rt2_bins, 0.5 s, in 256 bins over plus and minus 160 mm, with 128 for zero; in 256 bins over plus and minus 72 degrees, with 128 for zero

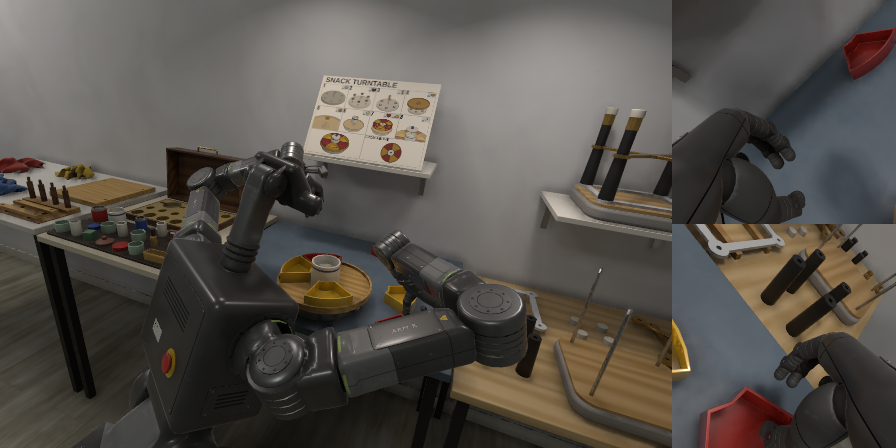R 542 -148 58, -3 2 -100, 79 -61 -4, 43, tips 15 18 124, 24 76 125, 6 76 125, -10 40 66, -22 39 60. L 519 335 193, 0 1 -100, -92 -39 0, 30, tips 15 -24 124, 24 -69 125, 7 -69 125, -10 -40 66, -21 -39 60. Base. Camera -105 -586 594, 58 73 -37, 80 -60 8

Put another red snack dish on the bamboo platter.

0 129 127 103 129 128 128 171 128 133 128 128 122 128 128 123 128 128 128 128 128 128 128 128 128 128 128 128 128 175 128 128 128 128 128 128 128 128 128 128 128 128 128 128 128 128 128 128
